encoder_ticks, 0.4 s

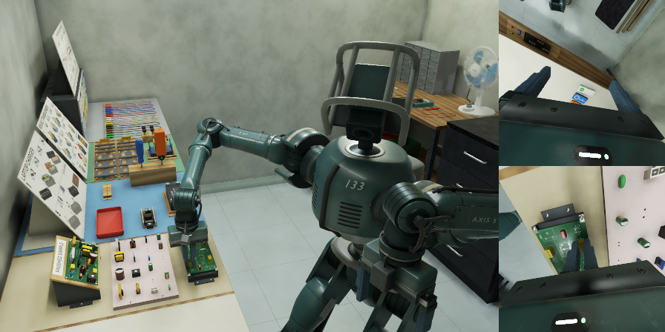R joints 101 64 -118 113 -93 71 -24, 404 -297 31, 0 0 -100, 96 -29 0, 9. L joints -4 120 25 108 125 -97 28, 350 366 317, 0 0 -100, 0 100 0, 110. Torso joints 354. Base. Camera 869 710 865, -51 -75 -43, -83 56 0
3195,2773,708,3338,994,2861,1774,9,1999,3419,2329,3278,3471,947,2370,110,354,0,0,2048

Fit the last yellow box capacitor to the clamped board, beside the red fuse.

3192,2772,707,3337,991,2858,1775,24,1999,3419,2329,3278,3471,947,2370,110,354,0,0,2048
